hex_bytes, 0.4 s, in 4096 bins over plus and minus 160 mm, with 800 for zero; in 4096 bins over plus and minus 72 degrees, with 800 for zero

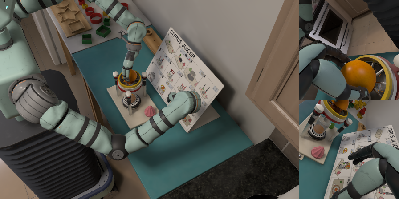R 86 966 658, 0 100 0, -21 0 98, 81, tips 12 -8 104, 18 86 105, 3 86 105. L -97 978 857, 1 100 0, 28 -1 96, 49, tips 15 -9 104, 18 -71 105, 3 -71 104. Base. Camera 1999, -1 81 59, 100 1 0

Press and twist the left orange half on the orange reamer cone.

8038037FE8008008000008008008008008008008008008007FF7EF7F87FE802298937800800800800800800800800800800800800
